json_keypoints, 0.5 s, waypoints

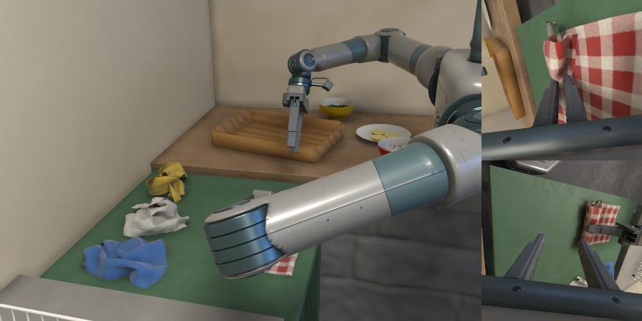R 489 -259 160, 0 57 -82, 0 82 57, 60. L 502 -41 28, 0 -84 -55, 0 55 -84, 10. Base. Camera 241 1066 694, 27 -88 -39, -96 -28 -4
{"right": {"points": [489.0, -327.3, 258.3, 489.2, -291.8, 136.9, 489.0, -226.2, 182.4]}, "left": {"points": [502.4, 59.1, 93.4, 502.4, -33.1, 15.2, 502.5, -49.7, 40.6]}, "base": [0.0, 0.0, 0.000]}

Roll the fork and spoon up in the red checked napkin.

{"right": {"points": [489.2, -327.4, 258.4, 489.4, -291.9, 137.1, 489.2, -226.3, 182.6]}, "left": {"points": [502.7, 65.5, 95.4, 502.6, -23.0, 11.3, 502.8, -47.2, 48.5]}, "base": [0.1, -0.2, 0.000]}
